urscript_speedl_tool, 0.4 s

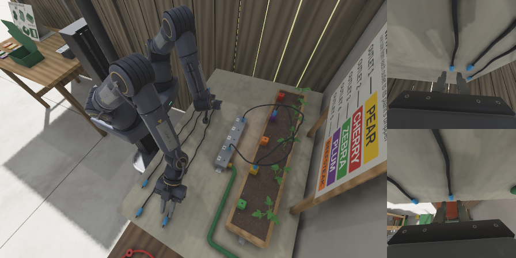R -178 723 129, -26 71 -66, 93 -1 -38, 25. L 42 723 679, 27 71 65, -93 0 38, 25. Base. Camera 769, -8 81 57, 99 10 0

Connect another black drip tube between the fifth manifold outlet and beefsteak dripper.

speedl(in_tool([0.007, -0.002, 0.068, 0.00, 0.00, 0.00]), a=5) # right
rq_move(198) # right
speedl(in_tool([0.007, 0.000, 0.070, -0.01, 0.00, -0.01]), a=5) # left
rq_move(198) # left
set_base([0.000, 0.000, 0.000])
